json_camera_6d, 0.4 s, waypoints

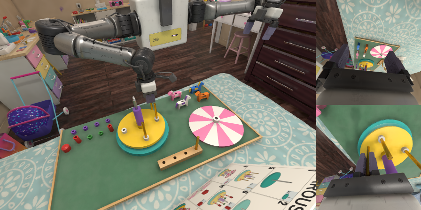R -33 -27 607, 10 72 68, 19 66 -73, 9. L 462 -335 662, -13 78 61, 40 60 -69, 94. Base. Camera 542, -9 -73 -68
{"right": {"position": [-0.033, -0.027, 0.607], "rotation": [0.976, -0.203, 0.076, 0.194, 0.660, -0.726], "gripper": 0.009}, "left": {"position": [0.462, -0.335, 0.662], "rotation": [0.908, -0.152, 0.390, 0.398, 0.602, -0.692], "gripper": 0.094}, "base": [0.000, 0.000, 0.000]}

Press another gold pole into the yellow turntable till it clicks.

{"right": {"position": [-0.116, -0.026, 0.604], "rotation": [0.977, -0.199, 0.078, 0.193, 0.662, -0.724], "gripper": 0.000}, "left": {"position": [0.462, -0.334, 0.662], "rotation": [0.908, -0.152, 0.390, 0.398, 0.603, -0.692], "gripper": 0.094}, "base": [0.000, 0.000, 0.000]}
